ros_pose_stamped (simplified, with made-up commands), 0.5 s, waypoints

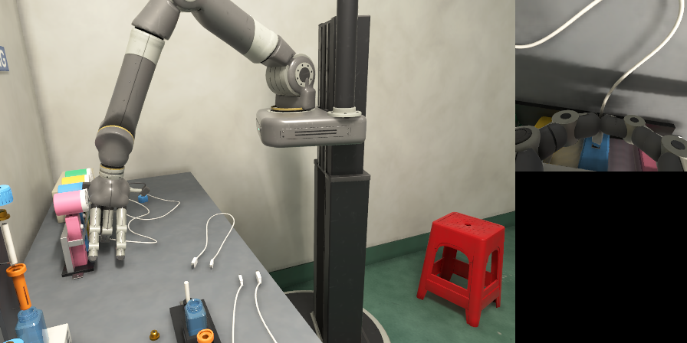R 606 202 38, 26 1 -97, -35 93 -8, 0, tips 0 -13 159, 30 126 155, 0 8 160, -30 126 156. Base. Camera 234 1105 462, -6 -96 -28, -100 7 -4
pose: {position: {x: 0.6058, y: 0.2024, z: 0.0382}, orientation: {x: -0.183, y: 0.975, z: -0.018, w: 0.127}}
gripper: {position: 0.0000}
thumb: {thumb_x: 0.0000, thumb_y: -0.0126, thumb_z: 0.1587}
index: {index_x: 0.0303, index_y: 0.1261, index_z: 0.1551}
middle: {middle_x: 0.0000, middle_y: 0.0078, middle_z: 0.1602}
ring: {ring_x: -0.0303, ring_y: 0.1260, ring_z: 0.1558}
base: {forward: 0.0000, left: 0.0000, turn_left: 0.000}

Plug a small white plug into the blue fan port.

pose: {position: {x: 0.6088, y: 0.2034, z: 0.0421}, orientation: {x: -0.182, y: 0.975, z: -0.018, w: 0.128}}
gripper: {position: 0.0005}
thumb: {thumb_x: 0.0000, thumb_y: -0.0087, thumb_z: 0.1564}
index: {index_x: 0.0303, index_y: 0.1256, index_z: 0.1554}
middle: {middle_x: 0.0000, middle_y: 0.0028, middle_z: 0.1573}
ring: {ring_x: -0.0303, ring_y: 0.1277, ring_z: 0.1541}
base: {forward: -0.0003, left: 0.0000, turn_left: 0.000}
